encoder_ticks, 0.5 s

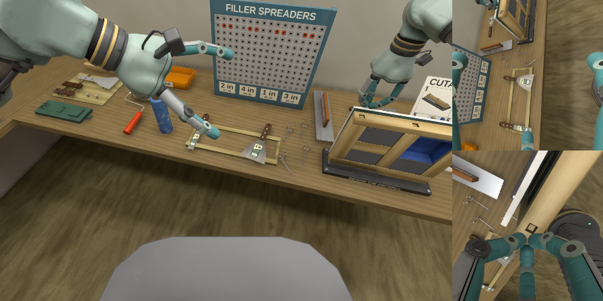R joints 88 47 -77 66 127 -124 -102, 588 -403 293, 0 0 -100, -96 27 0, 4, tips 0 -10 146, 7 5 146, -9 4 145. L joints 78 41 -48 128 -113 90 -111, 423 38 441, 22 -71 -67, -97 -20 -10, 142, tips 0 82 147, 71 -41 147, -71 -41 147. Torso joints 462. Base. Head 0 52. Camera 103 -1 691, 62 0 -79, 0 -100 0
3052,2579,1174,2802,3496,633,885,4,0,-10,146,7,5,146,-9,4,145,2939,2510,1497,3505,758,3068,786,142,0,82,147,71,-41,147,-71,-41,147,462,0,0,2048,2048,2634

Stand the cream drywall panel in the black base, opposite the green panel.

3074,2576,1168,2796,3519,609,898,22,0,-19,146,16,10,147,-17,9,146,2939,2510,1497,3505,757,3067,786,142,0,82,147,71,-41,147,-71,-41,147,462,0,0,2048,2047,2634
